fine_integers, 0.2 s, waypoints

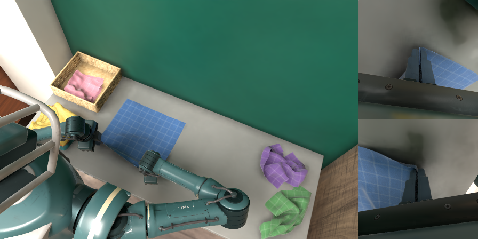R 306 -207 809, 15 6 -99, -92 -35 -16, 2. L 331 54 811, 22 -6 -97, 93 32 19, 2. Base. Camera -14 -397 1911, 46 15 -88, 39 -92 5
30554,-20707,80907,-24750,16995,-1368,167,33085,5392,81070,17083,23770,1174,191,0,0,0

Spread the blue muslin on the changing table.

30560,-20798,80910,-24798,17017,-1426,0,33124,5407,81059,17074,23800,1254,457,3,-11,0
